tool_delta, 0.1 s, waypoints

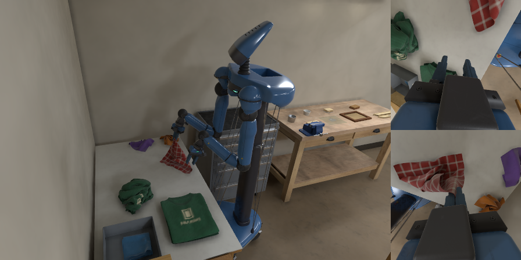R -132 1012 1711, -27 96 -7, -83 -19 53, 6. L -3 1041 1445, -37 93 -8, 87 38 31, 40. Base. Camera 1206, 1 48 88, 100 -3 0

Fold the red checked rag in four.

R527521486496507524499 L494488497494514489500 B500499500
